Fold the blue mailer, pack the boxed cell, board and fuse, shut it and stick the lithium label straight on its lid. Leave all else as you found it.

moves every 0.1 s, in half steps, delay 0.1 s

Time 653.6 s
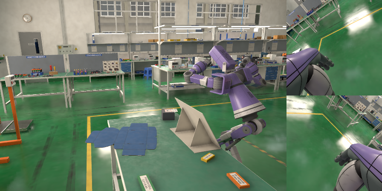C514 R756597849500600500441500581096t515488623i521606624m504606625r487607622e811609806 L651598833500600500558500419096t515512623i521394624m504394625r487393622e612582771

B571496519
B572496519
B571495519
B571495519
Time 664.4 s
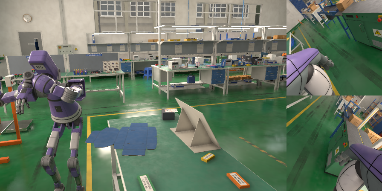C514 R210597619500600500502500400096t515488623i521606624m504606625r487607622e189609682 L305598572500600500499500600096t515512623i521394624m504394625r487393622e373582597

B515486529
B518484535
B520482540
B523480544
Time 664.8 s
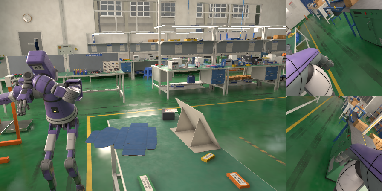C514 R211597602500600500511500401096t515488623i521606624m504606625r487607622e185609665 L310598565500600500489500599096t515512623i521394624m504394625r487393622e375582596

B525478549
B528476555
B530474559
B532473562
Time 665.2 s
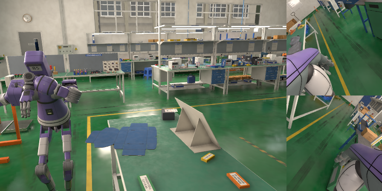C514 R217597576500600500526500404096t515488623i521606624m504606625r487607622e181609635 L321598554500600500474500597096t515512623i521394624m504394625r487393622e380582595

B535471566
B537469570
B538468574
B540467576
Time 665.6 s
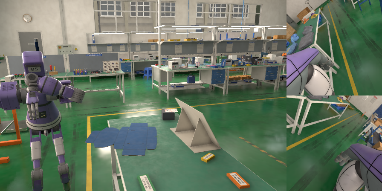C514 R230597543500600500546500411096t515488623i521606624m504606625r487607622e183609595 L337598543500600500455500589096t515512623i521394624m504394625r487393622e386582595

B542466579
B543465581
B543464583
B544464584
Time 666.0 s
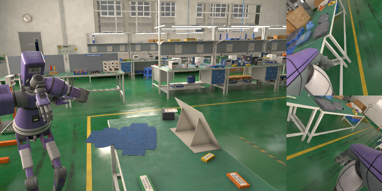C514 R255597509500600500565500424096t515488623i521606624m504606625r487607622e197609549 L358598534500600500435500576096t515512623i521394624m504394625r487393622e394582596

B545464586
B544464584
B543464583
B543464582
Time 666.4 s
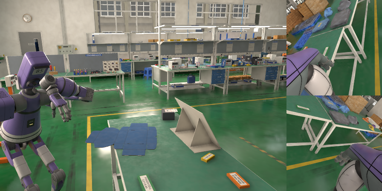C514 R289598480500600500583500444096t515488623i521606624m504606625r487607622e223609504 L383598531500600500417500556096t515512623i521394624m504394625r487393622e401582600

B544464584
B544464583
B542465580
B542466580
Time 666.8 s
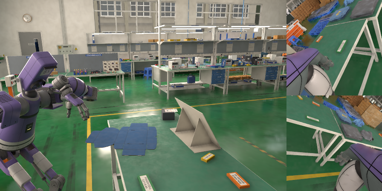C514 R329598461500600500594500466096t515488623i521606624m504606625r487607622e258609468 L406598534500600500406500534096t515512623i521394624m504394625r487393622e407582606

B540467577
B539468574
B537469571
B534471566
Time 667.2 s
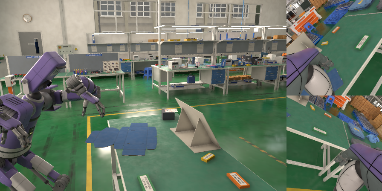C514 R368598453500600500599500489096t515488623i521606624m504606625r487607622e299609443 L427598542500600500401500512096t515512623i521394624m504394625r487393622e411582612

B532472562
B530474558
B528476554
B525478549
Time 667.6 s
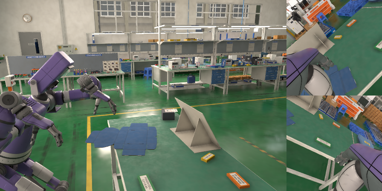C514 R397597453500600500600500505096t515488623i521606624m504606625r487607622e336609430 L440598550500600500400500495096t515512623i521394624m504394625r487393622e413582617

B522480544
B520483539
B517485534
B515487529
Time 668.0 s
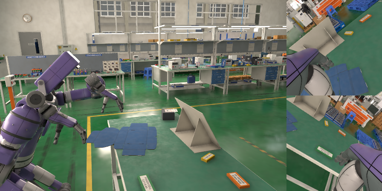C514 R423597457500600500598500520096t515488623i521606624m504606625r487607622e363609426 L451598560500600500402500480096t515512623i521394624m504394625r487393622e414582622

B512489523
B509492518
B505495511
B502497505
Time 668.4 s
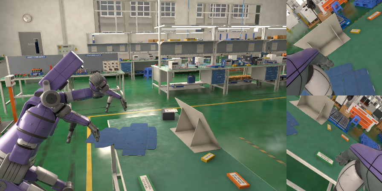C514 R434598460500600500596500527096t515488623i521606624m504606625r487607622e378609425 L456598564500600500404500474096t515512623i521394624m504394625r487393622e415582624

hold
hold
hold
hold
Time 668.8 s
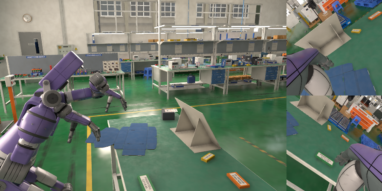C514 R435597460500600500596500527096t515488623i521606624m504606625r487607622e380609424 L456598565500600500404500473096t515512623i521394624m504394625r487393622e415582624

L500520539506518502500e474492549
L497538578512534503500e447498595
L496546598511540505500e438520599
L496546596511540505500e434532590
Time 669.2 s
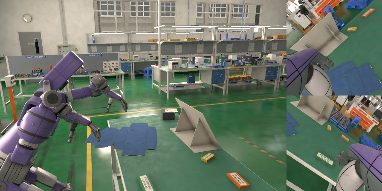C514 R435597460500600500596500527096t515488623i521606624m504606625r487607622e380609424 L455603576499600506401499490096t515512623i521394624m504394625r487393622e409581634

L496546590511540505500
L494548590511538505500
L491552593509534505500
L487552592510528503500
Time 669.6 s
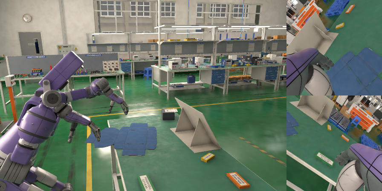C514 R435597460500600500596500527096t515488623i521606624m504606625r487607622e380609425 L454614596498599515402495518096t515512623i521394624m504394625r487393622e395589651

L484552587508524502500
L484554587508524502500
L484554589508524502500
L484554587507522504500
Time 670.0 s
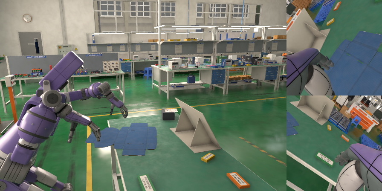C514 R435597460500600500596500527096t515488623i521606624m504606625r487607622e380609425 L451626616500598521407492537096t515512623i521394624m504394625r487393622e378596662

L483554585507520504500e433504523
L483556585506520502500
L483558585504516501500
L484560583504514501500
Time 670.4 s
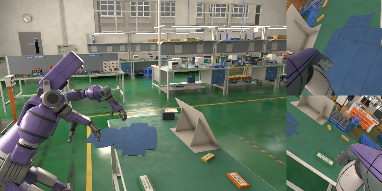C514 R435597460500600500596500527096t515488623i521606624m504606625r487607622e379609425 L447638635501597525414488550096t515512623i521394624m504394625r487393622e363597668

L482562582506514502500
L482560580506514502500
L486548565504510501500
L489536549504508501500
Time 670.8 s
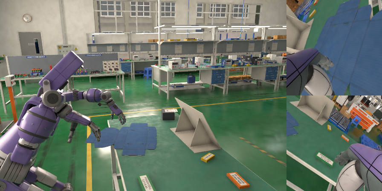C514 R435597460500600500596500527096t515488623i521606624m504606625r487607622e379609425 L444649650503596528419486557096t515512623i521394624m504394625r487393622e353599669

L495518526
hold
L501500498
hold
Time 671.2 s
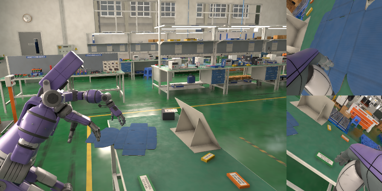C514 R435597460500600500596500527096t515488623i521606624m504606625r487607622e379609425 L443654657503596529421484560096t515512623i521394624m504394625r487393622e351600669

hold
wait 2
R502502501502500501500
R506504500504498501500
R509508498506498502500e503512503
